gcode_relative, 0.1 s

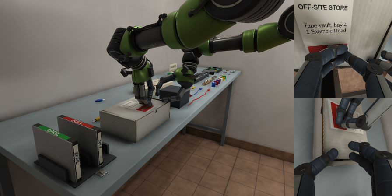R 508 -101 96, 50 64 -58, 76 0 64, 18, tips 0 -18 145, 12 18 146, -12 18 147. L 526 -25 88, -8 -21 -97, 2 -98 21, 0, tips 0 3 144, 12 0 144, -12 -3 145. Camera 171 544 315, 51 -81 -30, -84 -54 1

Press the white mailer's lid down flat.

T1 G91 G1 X0.0 Y0.0 Z0.0 A0.0 B0.0 C0.0 S32.3
T2 G91 G1 X-1.0 Y4.3 Z-0.1
T2 M100 (thumb) 0.0 -1.1 -0.6
T2 M100 (index) 0.0 1.1 -0.9
